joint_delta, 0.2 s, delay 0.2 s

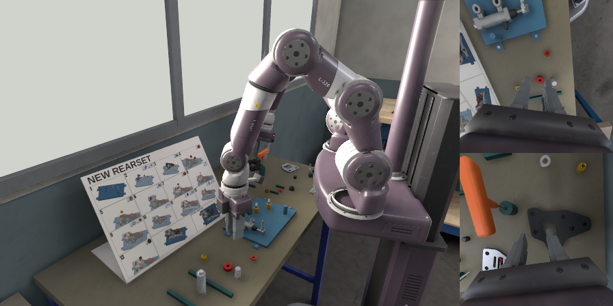R joints 43 38 24 88 24 37 46, 387 -419 58, 9 25 -96, 94 -33 1, 40. L joints 7 16 27 118 2 20 36, 356 224 108, 0 -1 -100, -70 71 0, 27. Torso joints 726. Base. Camera 204 871 623, 23 -89 -39, -97 -25 0

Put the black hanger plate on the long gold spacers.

R500500500500500500500500 L610545485440476528412500 B500500500
